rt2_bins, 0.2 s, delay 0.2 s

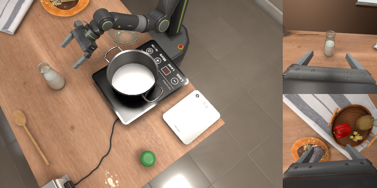R 724 -356 184, 0 0 -100, 0 -100 0, 110. L 763 262 161, 86 -5 -50, -6 -100 0, 110. Camera 784 802 907, -21 -28 -94, -82 57 1

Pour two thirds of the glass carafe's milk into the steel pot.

0 128 128 128 128 128 128 0 145 127 118 128 128 128 0
